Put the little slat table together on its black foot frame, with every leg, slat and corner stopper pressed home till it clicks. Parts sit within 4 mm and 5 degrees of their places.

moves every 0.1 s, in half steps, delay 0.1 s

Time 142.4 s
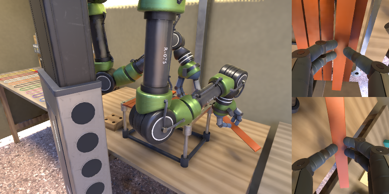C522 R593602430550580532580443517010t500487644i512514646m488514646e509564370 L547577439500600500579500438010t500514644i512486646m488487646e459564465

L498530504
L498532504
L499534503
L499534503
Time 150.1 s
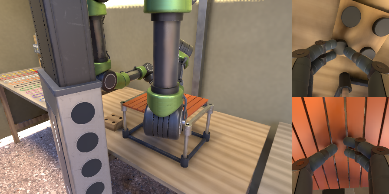C522 R524584457500600500579500438010t500486644i512514645m488514645e517564372 L518628528500600500589500454012t500514644i512485646m488486646e454564467

R499502503t500501500i500500501m500500501 L499498503t500490496i500509497m500509497
R498496501t500496501i500503501m500503501 L499488503t500489495i500509496m500509496
R501488502t500495501i500504501m500504501 L501476502t500488495i500510496m500510496
R501472506i500504501m500504501 L501458502t500487495i500511496m500511496
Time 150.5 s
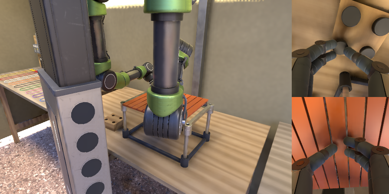C522 R524583457500600500579500439014t500484644i512515646m488515646e517564373 L518626528500600500589500454011t500514644i512485646m488486646e454564467

R508460518500502500500t500497501m500502501 L500442500
R523460552500508500500i500501500 L493424495t500488495
R540468590500512500500 L486412487i500510496m500510496
R554478626498518501500 L479404480500498500500
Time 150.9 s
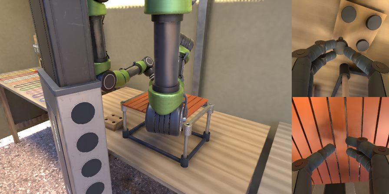C522 R527577462500600500577500436019t500481645i512517646m488518647e520564381 L517615526500600500589500454011t500514644i512485646m488486646e453564465

R562488649498520501500 L476400475
R566500658498524501500 L474398471
R566514663500524500500 L475398468499498498500
R558540661501526502500 L476398466
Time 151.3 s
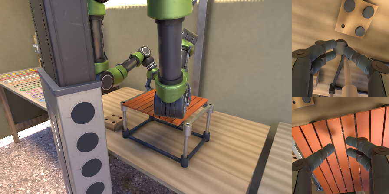C522 R536576485499600499569500428019t500481645i512518646m488518647e527560402 L514599522500600501589500455011t500514644i512485646m488486646e451564462

R548568655503528501500 L476402463499496498500t500489495
R531598642503530501500 L482408460
R515622627502530499500 L487418457499498498500
R500638613503530498500 L494432453500500500500
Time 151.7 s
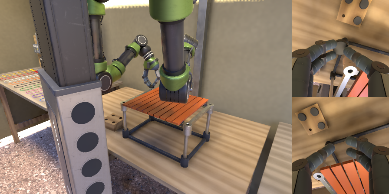C522 R543588508498600498557500418019t500481645i512518646m488518647e530555416 L511583515502600501590499456011t500514644i512485646m488486646e449564460

R488644604502528496500 L500448447500502500500
R480642594502528496500 L505468444499504503500
R479632584502524496500 L506484446498504504500
R481610567503520498500 L506496455498504504500
